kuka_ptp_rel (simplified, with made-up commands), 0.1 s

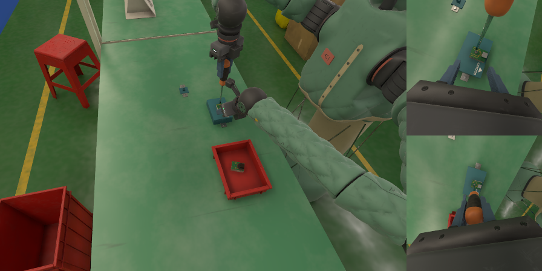R joints 114 37 -97 119 -70 88 -32, 612 -51 213, 0 0 -100, -92 -39 0, 29. L joints 96 47 -99 127 95 -44 -8, 607 1 72, 5 -64 -77, -100 -8 0, 62. Torso joints 452. Camera 918 559 718, -22 -57 -79, -94 33 2

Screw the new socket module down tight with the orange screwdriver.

R: PTP_REL {A1 -1.24, A2 0.16, A3 1.43, A4 0.06, A5 -0.65, A6 0.94, A7 -10.93}
R: GRIP(0.0)
L: PTP_REL {A1 -0.03, A2 -0.01, A3 -0.03, A4 0.00, A5 -0.05, A6 0.02, A7 0.01}
